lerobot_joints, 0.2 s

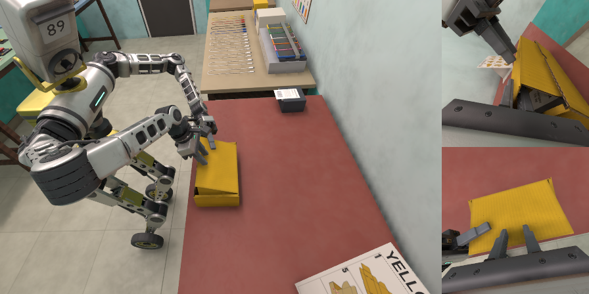R joints 119 35 -120 115 -96 64 80, 462 -130 145, 38 0 -93, 0 -100 0, 32. L joints 70 35 -98 97 -141 -10 -40, 483 -61 111, 32 -94 -13, -36 1 -93, 9. Torso joints 383. Base. Camera 573 -571 731, -7 64 -77, 100 3 -7
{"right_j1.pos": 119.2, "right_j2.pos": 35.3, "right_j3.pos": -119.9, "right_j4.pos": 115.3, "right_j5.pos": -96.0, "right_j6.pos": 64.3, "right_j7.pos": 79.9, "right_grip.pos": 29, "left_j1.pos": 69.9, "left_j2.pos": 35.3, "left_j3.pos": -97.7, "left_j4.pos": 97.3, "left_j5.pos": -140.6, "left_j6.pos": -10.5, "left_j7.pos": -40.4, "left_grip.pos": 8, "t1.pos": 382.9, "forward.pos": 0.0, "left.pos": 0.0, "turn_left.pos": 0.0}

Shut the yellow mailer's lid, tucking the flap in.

{"right_j1.pos": 119.2, "right_j2.pos": 35.3, "right_j3.pos": -119.9, "right_j4.pos": 115.5, "right_j5.pos": -96.2, "right_j6.pos": 64.4, "right_j7.pos": 80.2, "right_grip.pos": 29, "left_j1.pos": 69.4, "left_j2.pos": 35.3, "left_j3.pos": -97.4, "left_j4.pos": 97.2, "left_j5.pos": -140.6, "left_j6.pos": -10.7, "left_j7.pos": -40.6, "left_grip.pos": 0, "t1.pos": 382.8, "forward.pos": 0.2, "left.pos": 0.0, "turn_left.pos": 0.0}
